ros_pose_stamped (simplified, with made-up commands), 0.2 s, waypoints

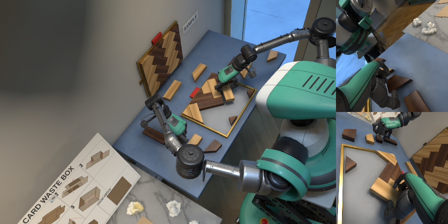R 489 -164 845, 0 0 -100, 69 72 -1, 23, tips 17 21 107, 17 71 108, 6 45 63, -10 43 56, -22 42 50. L 550 181 829, 1 0 -100, 100 -3 1, 30, tips 16 -16 107, 16 -77 108, 6 -44 74, -10 -40 66, -21 -40 59. Base. Camera 62 665 1990, 43 -41 -81, -81 -57 -14
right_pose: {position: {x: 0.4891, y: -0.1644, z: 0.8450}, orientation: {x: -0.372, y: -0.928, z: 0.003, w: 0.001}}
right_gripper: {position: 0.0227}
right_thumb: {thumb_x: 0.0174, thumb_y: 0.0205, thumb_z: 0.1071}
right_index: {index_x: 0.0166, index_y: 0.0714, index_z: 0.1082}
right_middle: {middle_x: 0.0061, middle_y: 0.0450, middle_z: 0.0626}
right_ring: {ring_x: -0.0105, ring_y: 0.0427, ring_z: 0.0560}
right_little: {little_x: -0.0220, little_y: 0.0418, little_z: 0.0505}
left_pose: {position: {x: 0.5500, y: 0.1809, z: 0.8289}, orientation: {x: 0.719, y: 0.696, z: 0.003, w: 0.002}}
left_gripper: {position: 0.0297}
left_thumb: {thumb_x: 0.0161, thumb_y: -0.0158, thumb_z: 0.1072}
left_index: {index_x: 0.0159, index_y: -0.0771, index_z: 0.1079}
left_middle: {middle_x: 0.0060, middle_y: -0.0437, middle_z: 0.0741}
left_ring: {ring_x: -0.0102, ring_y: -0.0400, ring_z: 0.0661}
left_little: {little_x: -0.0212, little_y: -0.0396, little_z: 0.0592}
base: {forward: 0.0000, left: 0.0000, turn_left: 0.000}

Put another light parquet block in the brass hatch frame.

right_pose: {position: {x: 0.4891, y: -0.1643, z: 0.8451}, orientation: {x: -0.372, y: -0.928, z: 0.003, w: 0.002}}
right_gripper: {position: 0.0073}
right_thumb: {thumb_x: 0.0164, thumb_y: 0.0385, thumb_z: 0.1011}
right_index: {index_x: 0.0196, index_y: 0.0543, index_z: 0.1002}
right_middle: {middle_x: 0.0062, middle_y: 0.0450, middle_z: 0.0625}
right_ring: {ring_x: -0.0107, ring_y: 0.0429, ring_z: 0.0558}
right_little: {little_x: -0.0213, little_y: 0.0410, little_z: 0.0511}
left_pose: {position: {x: 0.5500, y: 0.1808, z: 0.8290}, orientation: {x: 0.718, y: 0.696, z: 0.003, w: 0.001}}
left_thumb: {thumb_x: 0.0161, thumb_y: -0.0157, thumb_z: 0.1072}
left_index: {index_x: 0.0156, index_y: -0.0770, index_z: 0.1079}
left_middle: {middle_x: 0.0061, middle_y: -0.0437, middle_z: 0.0742}
left_ring: {ring_x: -0.0103, ring_y: -0.0400, ring_z: 0.0663}
left_little: {little_x: -0.0216, little_y: -0.0395, little_z: 0.0586}
base: {forward: 0.0000, left: -0.0001, turn_left: 0.000}
